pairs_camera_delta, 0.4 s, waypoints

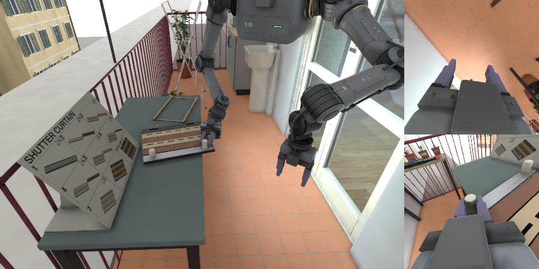R 14 38 1044, -31 69 -66, -94 -15 29, 26. L 294 137 768, 3 84 54, -79 -32 53, 71. Base. Camera 639, -3 -84 -54

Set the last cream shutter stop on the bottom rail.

R: position x=+0 y=+0 z=+0 rotation rx=+0.3 ry=-0.1 rz=+0.1 grip=+20 | L: position x=+1 y=+1 z=+0 grip=-26 | base forward=+0 left=+0 turn_left=+0.0
